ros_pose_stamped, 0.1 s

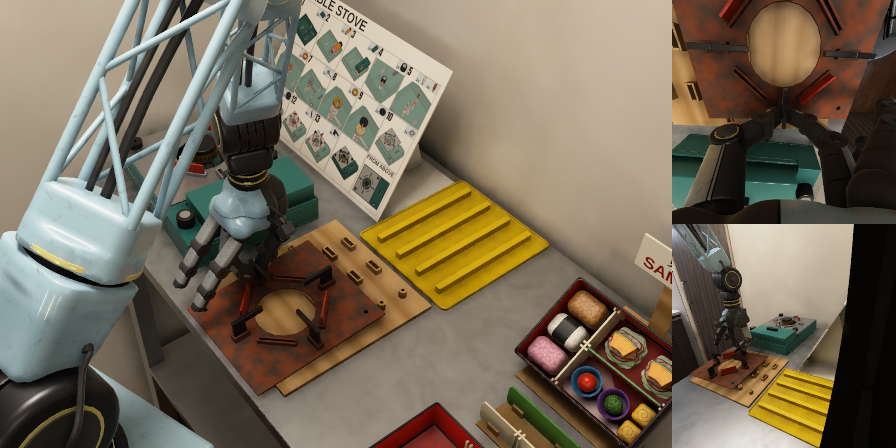R 552 148 60, -1 1 -100, -95 32 1, 0, tips 0 -13 175, 30 119 162, 0 10 178, -30 116 164. Camera -116 -457 969, 61 41 -68, 56 -83 1
pose: {position: {x: 0.5517, y: 0.1478, z: 0.0601}, orientation: {x: 0.583, y: -0.813, z: -0.007, w: 0.003}}
gripper: {position: 0.0003}
thumb: {thumb_x: 0.0000, thumb_y: -0.0134, thumb_z: 0.1755}
index: {index_x: 0.0303, index_y: 0.1186, index_z: 0.1620}
middle: {middle_x: 0.0000, middle_y: 0.0102, middle_z: 0.1780}
ring: {ring_x: -0.0303, ring_y: 0.1165, ring_z: 0.1639}

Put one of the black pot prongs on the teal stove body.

pose: {position: {x: 0.5510, y: 0.1472, z: 0.0697}, orientation: {x: 0.583, y: -0.813, z: -0.007, w: 0.003}}
gripper: {position: 0.0000}
thumb: {thumb_x: 0.0000, thumb_y: -0.0016, thumb_z: 0.1707}
index: {index_x: 0.0303, index_y: 0.1104, index_z: 0.1681}
middle: {middle_x: 0.0000, middle_y: -0.0077, middle_z: 0.1701}
ring: {ring_x: -0.0303, ring_y: 0.1085, ring_z: 0.1694}
